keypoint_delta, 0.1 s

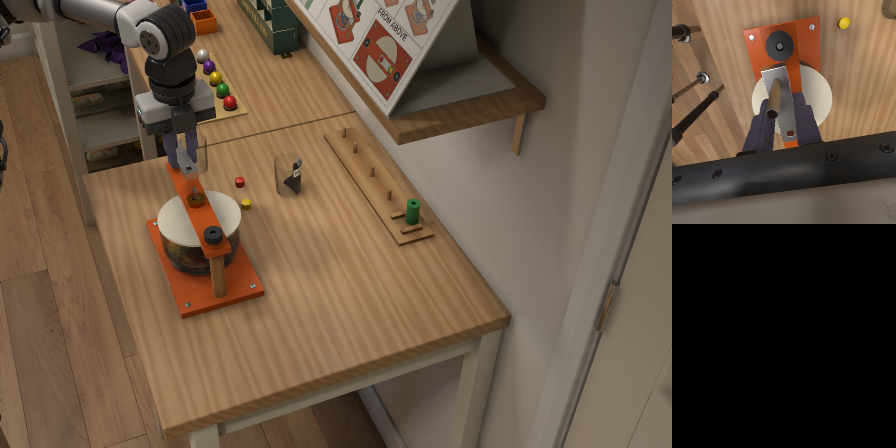R -234 839 1085, 0 100 0, 89 0 46, 21. Base. Camera 1028, 1 67 74, 100 -2 0

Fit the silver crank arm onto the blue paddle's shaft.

R500500500519499509482499490 B500500500
